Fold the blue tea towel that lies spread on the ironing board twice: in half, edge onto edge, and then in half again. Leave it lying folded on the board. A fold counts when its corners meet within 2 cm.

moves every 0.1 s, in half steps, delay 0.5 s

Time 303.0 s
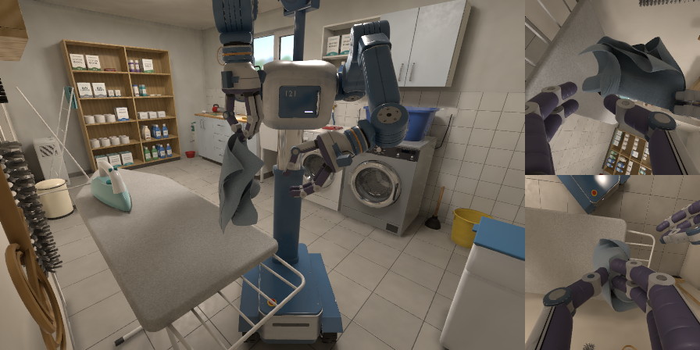C520 R488519390505600507581500442000t500489646i512506647m488506647e484433469 L513540383411546504454411502034t500499640i512447647m488447647e573462450

Li500493499m500493499
Li500493499m500493499
Li500493498m500493498
Li500493498m500493498
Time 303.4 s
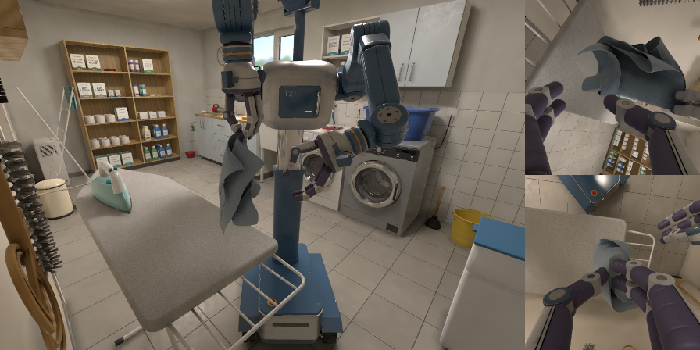C520 R488519390505600507581500442000t500489646i512506647m488506647e484433469 L513540383411546504454411502049t500499640i512432645m488432645e573462450

Li500493498m500493498
L497496508499500502500i500494498m500494498
L484496509499500504500i500494497m500494497
L469496510500500507500i500494497m500494497
R501498506 L460498512500500510500
L458498512499500512500
L460496512502502511500
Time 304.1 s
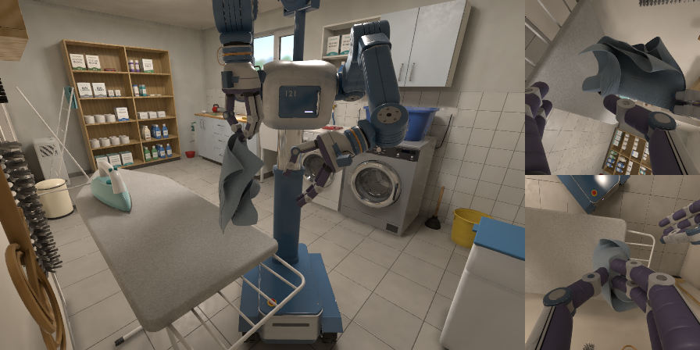C520 R488519390505600507581500442000t500489646i512506647m488506647e484433469 L513540383411546504454411502064t500498640i512417642m488417642e573462450

L462494510500502510500
L460496512500500510500
L459496513500500510500
L459496513500500510500
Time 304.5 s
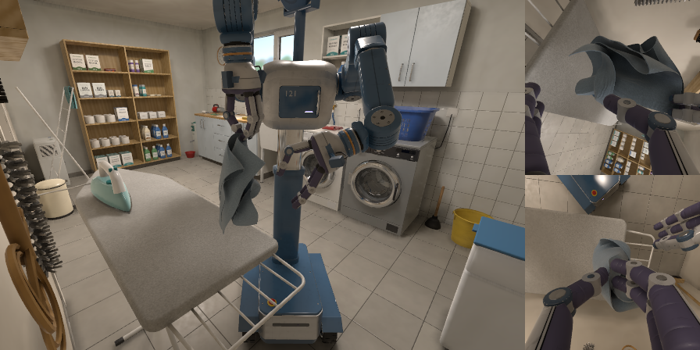C520 R488519390505600507581500442000t500489646i512506647m488506647e484433469 L507540383409541503459409502071t500498640i512411639m488411639e569465450

L462500513
L468504512
L473512511
L485520511
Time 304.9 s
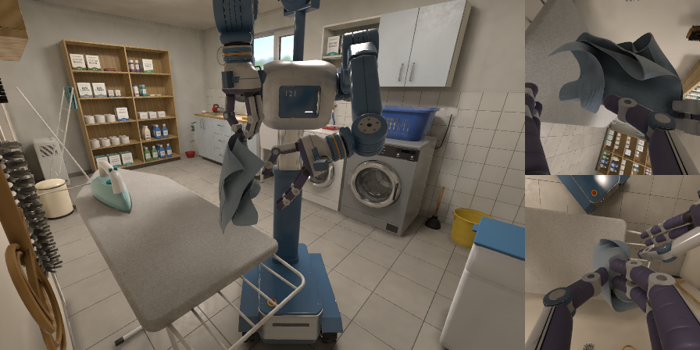C520 R489519390505600507581500442000t500489646i512506647m488506647e484433469 L499539383406535504465406502071t500499640i512410638m488410638e566469449

L495526511
L500524510
L499522512
L501520513
